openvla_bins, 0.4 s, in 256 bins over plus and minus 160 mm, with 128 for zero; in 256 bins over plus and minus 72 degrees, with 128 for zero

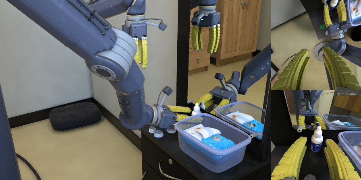R 211 104 1104, 91 10 41, 35 35 -87, 57. L 7 -92 1093, 4 92 39, 24 37 -90, 42. Camera 568, -3 -92 -39

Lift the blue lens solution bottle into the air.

137 130 132 128 128 127 40 128 128 128 128 128 128 96
